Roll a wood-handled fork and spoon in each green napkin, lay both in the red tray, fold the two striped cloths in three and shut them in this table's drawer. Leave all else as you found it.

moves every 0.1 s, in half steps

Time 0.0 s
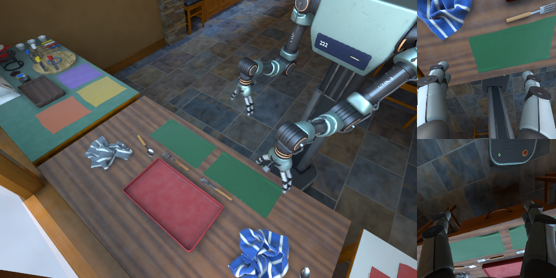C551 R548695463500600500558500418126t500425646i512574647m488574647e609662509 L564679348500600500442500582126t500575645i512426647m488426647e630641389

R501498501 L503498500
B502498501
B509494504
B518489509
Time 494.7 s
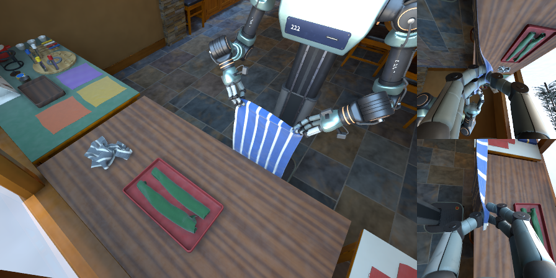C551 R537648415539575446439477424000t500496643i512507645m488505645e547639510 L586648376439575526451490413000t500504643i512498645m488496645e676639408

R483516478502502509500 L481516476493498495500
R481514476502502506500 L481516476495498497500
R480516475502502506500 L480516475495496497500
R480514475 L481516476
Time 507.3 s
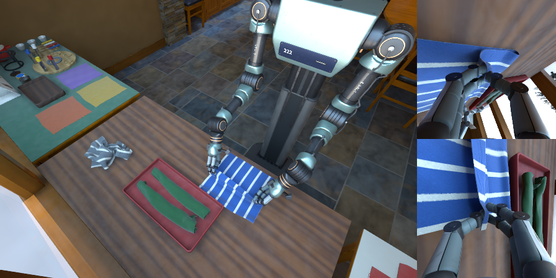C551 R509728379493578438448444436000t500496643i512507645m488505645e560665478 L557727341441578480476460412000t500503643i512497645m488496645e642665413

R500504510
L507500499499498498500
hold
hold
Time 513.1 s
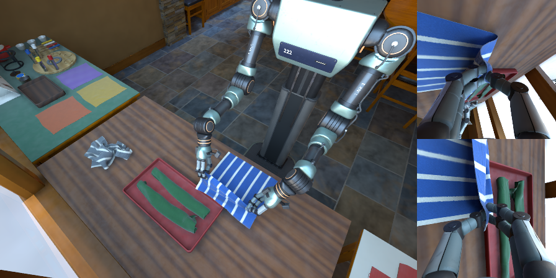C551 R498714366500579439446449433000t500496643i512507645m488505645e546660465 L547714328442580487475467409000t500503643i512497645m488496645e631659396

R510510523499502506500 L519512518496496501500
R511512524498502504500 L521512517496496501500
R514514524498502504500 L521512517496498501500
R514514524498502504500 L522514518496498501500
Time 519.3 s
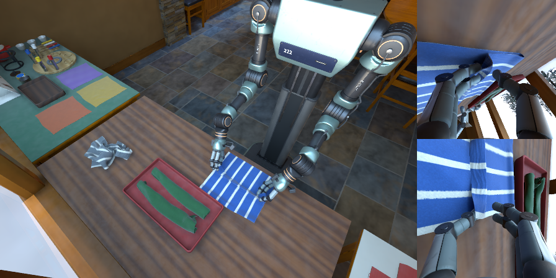C551 R513729386489574434451438439020t500481645i512518646m488518646e567666487 L563728347438575475484457411020t500519646i512482647m488482647e649666422

R506490518 L517490512
R508488519 L518488514
R507486522 L520486512
R507484522 L520486512
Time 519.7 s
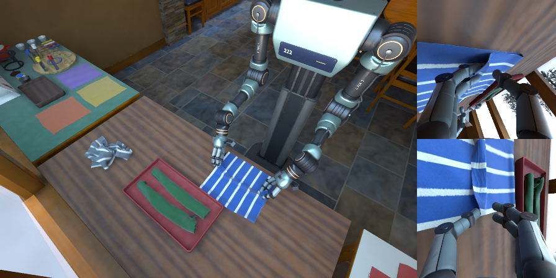C551 R515726391489574434451438439020t500481645i512518646m488518646e569666491 L567726349438575475484457411020t500519646i512482647m488482647e652666425

R509482524 L521482514
R508476527 L524476514
R507468528 L527466512
R505456532 L530456512
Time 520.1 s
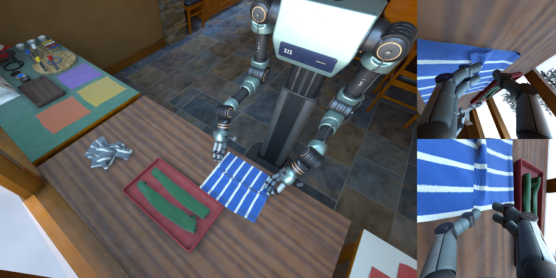C551 R516722396489574434451438439020t500481645i512518646m488518646e572666496 L572721352438575475484457411020t500519646i512482647m488482647e656666428

R506452533 L530452512
R505464522 L520464510
hold
R501498502
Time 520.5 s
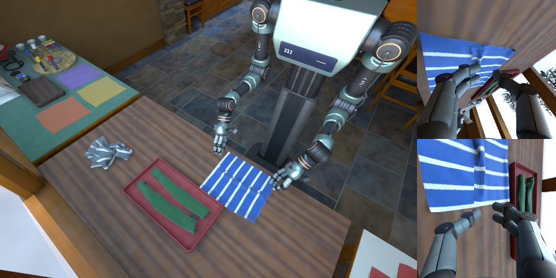C551 R517715400489574434451438439020t500481645i512518646m488518646e573666500 L576715354438575475484457411020t500519646i512482647m488482647e660666431

R500500500
hold
hold
L502498503526468510500
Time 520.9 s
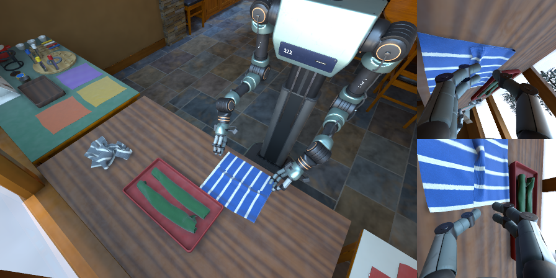C551 R517715400489574434451438439020t500481645i512518646m488518646e573666500 L575715353438575475484457411020t500519646i512482647m488482647e660666431

L501498502553436522500
L501498502565420528500
L500498500565420528500
L501498502565420528500
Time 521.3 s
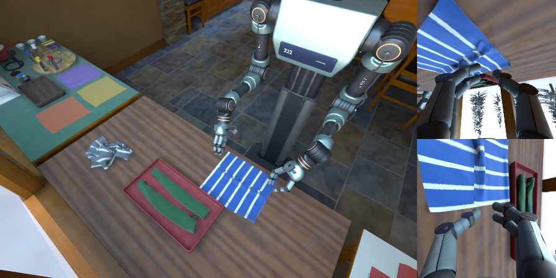C551 R517715400489574434451438439020t500481645i512518646m488518646e573666501 L576715353439575474536497407020t500519646i512482647m488482647e660666431

L501498502565420528500
L501498502565420528500
L501498502568420528500
L501498502567422526500
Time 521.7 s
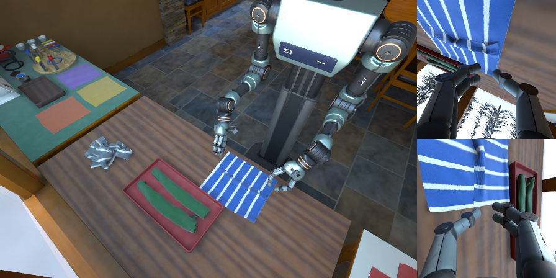C551 R517715400489574434451438439020t500481645i512518646m488518646e573666501 L576715353438575474574544449020t500519646i512482647m488482647e660666431

L501498502565420528500
L501498502565420528500
L501498502566420529500
L501498502568418528500
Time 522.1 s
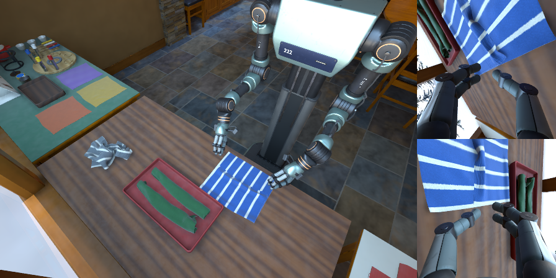C551 R517715400489574434451438439020t500481645i512518646m488518646e573666501 L575715353438574475572566520020t500519646i512482647m488482647e660666431

L501500502563426525500
L501498502541450516500
L501498502516480508500
hold
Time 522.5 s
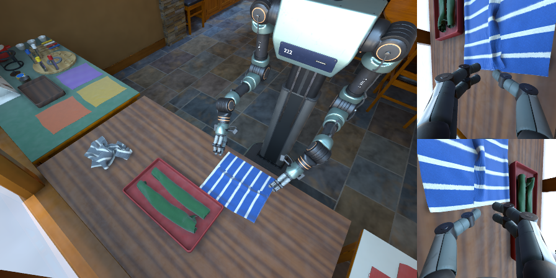C551 R517715400489574434451438439020t500481645i512518646m488518646e573666500 L575715353439575475549561562020t500519646i512482647m488482647e660666431

hold
R518506506512500493500 L504506518510500490500
R533516512525500483500 L505516532520500480500
R537518512530502479500 L504520538526500475500
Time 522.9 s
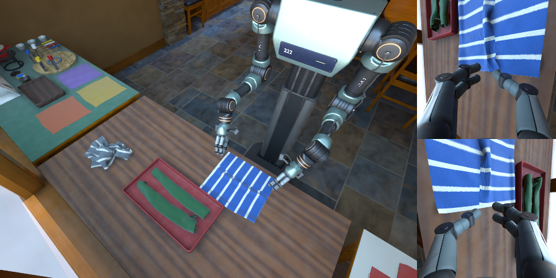C551 R520717401493580440447446434020t500481645i512518646m488518646e574666498 L576717357444580480553554566020t500519646i512482647m488482647e657666431

R534520511530502479500 L504522535529500475500
R530522509532500480500 L505522532529498475500
R525522509532500480500 L504524528526498475500
R522522508531500478500 L503524523526500475500
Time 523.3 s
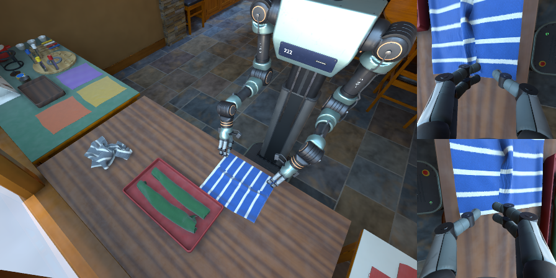C551 R527722403505591459441470425020t500481645i512518646m488518646e574666489 L577722363459591496559530575020t500519646i512482647m488482647e649666429

R519524508531500478500 L503524520529500475500
R513524507530500479500 L503524513529500475500
R509524505528502481500 L503524510526500475500
R505526503523500484500 L502526506521500481500
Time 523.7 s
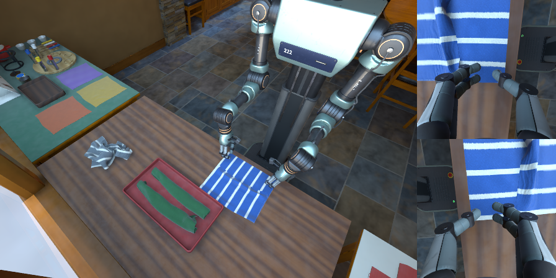C551 R530728405519596479438496422020t500481645i512518646m488518646e567665480 L578728367476596514563504578020t500519646i512482647m488482647e642665420

R504526505517500489500 L502524506514500489500
R502520506 L504518502506500495500
R502510503502500499500 L504510502
R501504502 L502506503500500500500
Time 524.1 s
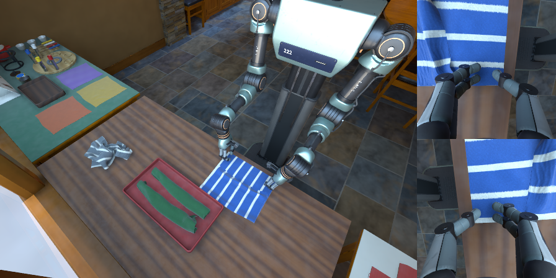C551 R530732406524596487438505422020t500481645i512518646m488518646e564665477 L578732367481596521563495578020t500519646i512482647m488482647e640665416

R501502502 L502504503
hold
R504502505 L504502505
R507500509 L507502509
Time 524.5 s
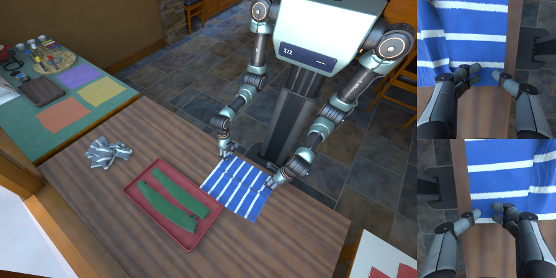C551 R530732406524596486438505422020t500481645i512518646m488518646e563665477 L579732368481596521562495578020t500519646i512482647m488482646e640665416

R511500514m500500501 L511502514
R516500518m500500501 L514502517
R518500519 L515502519
R516502520 L516502520
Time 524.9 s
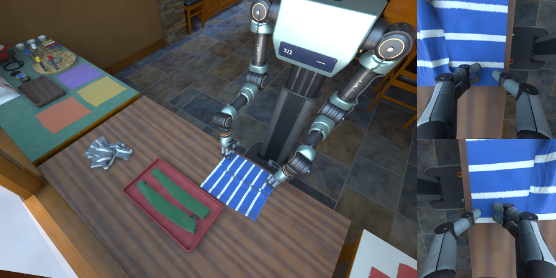C551 R533732409524596486438504422020t500481645i512518646m488518647e566665480 L581732370481596520563496578021t500519646i512482647m488481646e642665419

R516502520 L516502520m500501501
R516502520 L515502519
R516502520 L515502519
R515502519 L515502519
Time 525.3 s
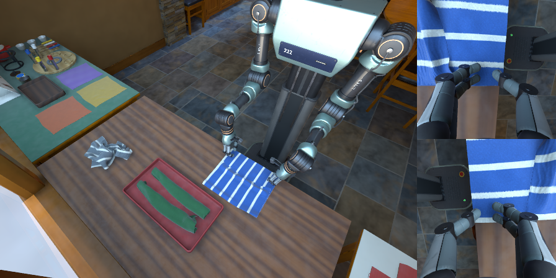C551 R535732412524596486438504422020t500481645i512518646m488518647e570666483 L583732373481596520563496578021t500519646i512482647m488482647e644666423

R514502517 L514502517
R511502511 L510502513
R509500508 L506502511m500501500
R504492502 L502494506
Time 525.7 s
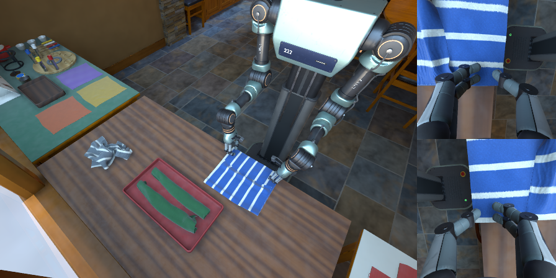C551 R537732415524596487438505422020t500481645i512518646m488518647e572666485 L585732375481596520563496578020t500519646i512482647m488482647e645666425

R500482500 L500482503
R495468494 L498468497
R493460491 L496460495
R495472494 L498472497
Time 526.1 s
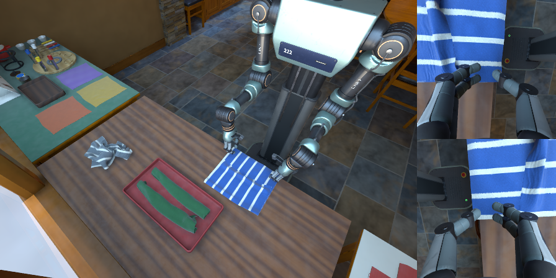C551 R536727413524596487438505422020t500481645i512518646m488518647e572666484 L585727375481596521562495578020t500519646i512482647m488483647e645666425

Lm500499500
hold
hold
R474498467 L478498472
R447498432502500499500 L454498445
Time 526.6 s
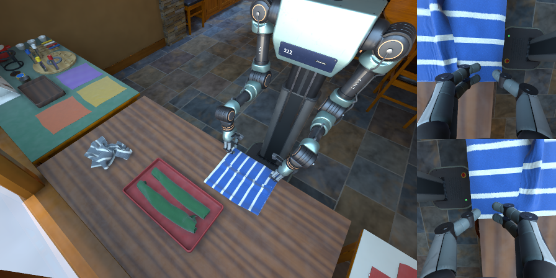C551 R535726411524596487438505422020t500481645i512518646m488518647e569665481 L583726373481596521562495578020t500519646i512482647m488482647e643665423

R432498414 L442498429502500499500
R437500423 L447500432
R444498432 L453498437
R454494442 L459496448500500500500
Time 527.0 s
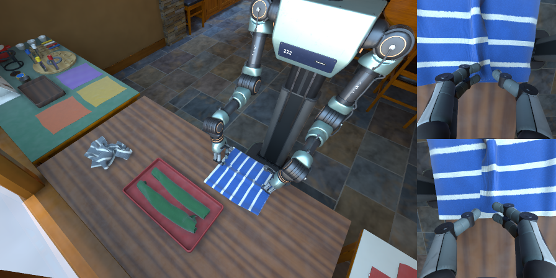C551 R521726394525596488438506422020t500481645i512518646m488518647e553661466 L571726359483596522563494578021t500519646i512482647m488482647e634662407

R460494450500500500500 L464494457
R463498453 L467496458500500500500
R465508459 L469508461
R470516462502500499500 L472516464502500499500
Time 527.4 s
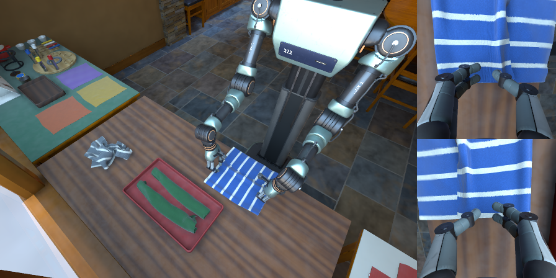C551 R514726385526596488438507422020t500481645i512518646m488518647e543655455 L565726351483596522563493578021t500519646i512482647m488482647e626657395

R478520472 L478522472
R485520481502500499500 L484520480
R494518492 L493516491500500500500
R499510498 L499510498
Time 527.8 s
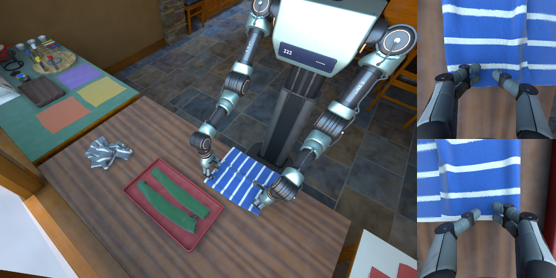C551 R509731379527596490438509422020t500481645i512518646m488518647e536647448 L560731345484596524563492578021t500519646i512482647m488482647e621651388

R502506503 L501506502
L501502502
hold
R501502502 L500500500
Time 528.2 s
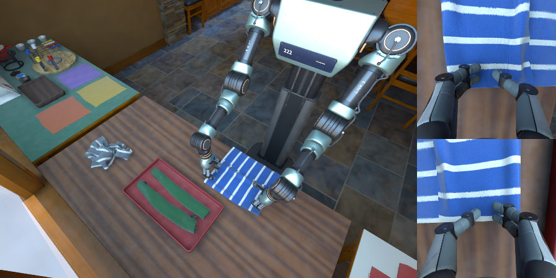C551 R509732379527596489438509422020t500481645i512518646m488518647e535646447 L560732345483596523563492578020t500519646i512482647m488482647e621651387

R499500498 L498500497
R499500498m500501500 L496500495
R496500498 L494498492m500499500
R493498495 L493498491
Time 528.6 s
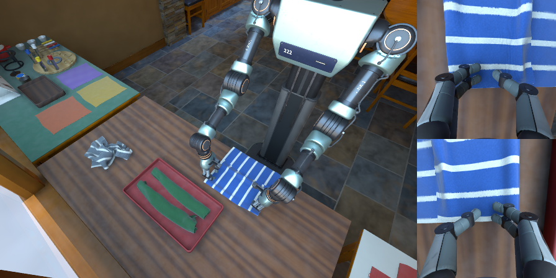C551 R509732379527596490438509422019t500481645i512518646m488515646e534645446 L559732343484596523563492578019t500519646i512482647m488484646e620649385

R494498492m500504501 L490498487m500497501
R493498491 L489498486
R493498491m500505501 L489498486m500497501
R493498491m500505502 L489498486
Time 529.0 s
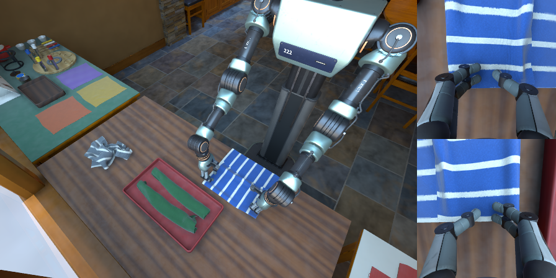C551 R507732376527596490438509422019t500481645i512518646m488516645e530639441 L557732340484596523563492578020t500519646i512482647m488484646e616644380

Rm500505502 L494498492m500496501
hold
Rm500506502
R503498508 L502498503m500496502
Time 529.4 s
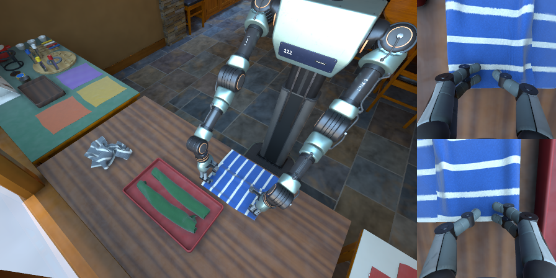C551 R506732375526596489438508422019t500481645i512518646m488516646e527633438 L556732339484596523563492578020t500519646i512482647m488483646e615641378

Lm500496502
Rm500506503
hold
R505498506 L505498506
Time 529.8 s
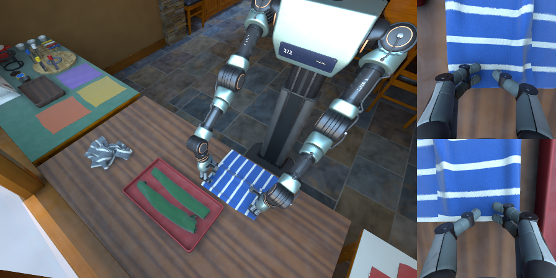C551 R506732375526596489438508422019t500481645i512518646m488517646e527633438 L556732339484596523563492578020t500519646i512482647m488483646e614641377

R507500509m500507502 L507498509m500495502
R510500513 L510500513m500496501
R514500517 L511500514
R516502520 L514502517
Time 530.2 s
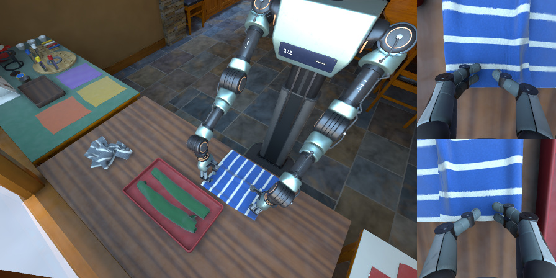C551 R507732376526596489438508422022t500481645i512518646m488521647e531640442 L557732340483596523563492578022t500519646i512482647m488478648e617645381

R519502524m500502501 L513502520m500501500
R521502524m500500501 L516502523m500502500
R523502525m500498500 L519500524m500503500
R525494529497500502500m500497500 L519492524498500501500
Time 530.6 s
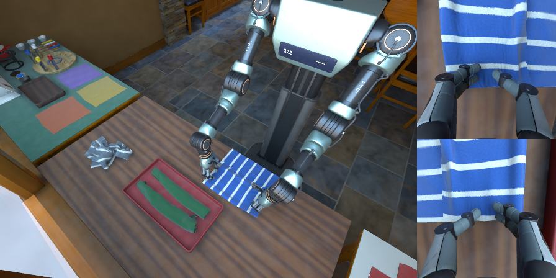C551 R509731380526596489438508422023t500481645i512518646m488523648e536648448 L559732343483596523563492578022t500519646i512482647m488479647e620650386

R527482535494500505500m500496500 L520480525494500505500m500503500
R532466538492500506500m500496499 L522464531491500507500m500502499
R532454538492500506500m500497499 L525454531491500507500
R524468527494500505500 L516468520
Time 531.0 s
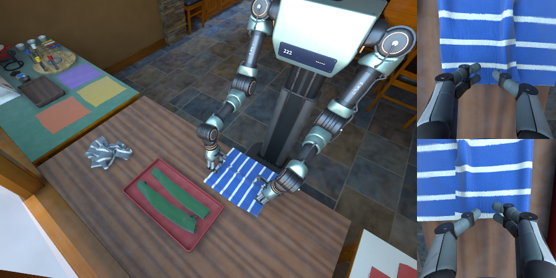C551 R515726386522596484438501422020t500481645i512518646m488519647e548658460 L563726349479596518563499578020t500519646i512482647m488482647e628658398

L506488508498500501500
L499498498
hold
hold
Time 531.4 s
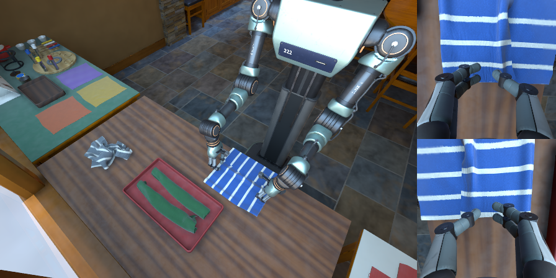C551 R516725387521596483438500422020t500481645i512518646m488519647e550659462 L564724349479596517563500578020t500519646i512482647m488482646e628659399

hold
R502494506
L501498504
hold
